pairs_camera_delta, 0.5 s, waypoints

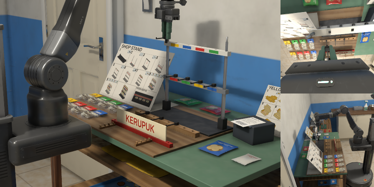R 115 -250 1887, -1 97 26, 63 20 -75, 14. Base. Camera 617, 1 -97 -26

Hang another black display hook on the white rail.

position x=+47 y=-14 z=+19 rotation rx=+0.2 ry=+0.1 rz=-0.3 grip=-14 | base forward=+0 left=+0 turn_left=+0.0
